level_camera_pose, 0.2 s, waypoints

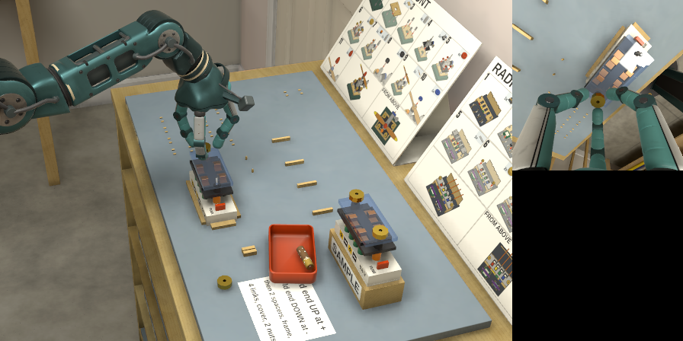R -76 796 1122, 0 100 0, -91 0 -42, 31, tips 0 -24 153, 21 12 153, -21 12 152. Base. Camera 1737, 1 61 80, 100 -2 0
R481699530500600500409500458031t500500500i500500500m500500500 B500500500

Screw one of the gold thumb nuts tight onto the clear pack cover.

R481699530500600500409500459023t500506500i495497500m505497500
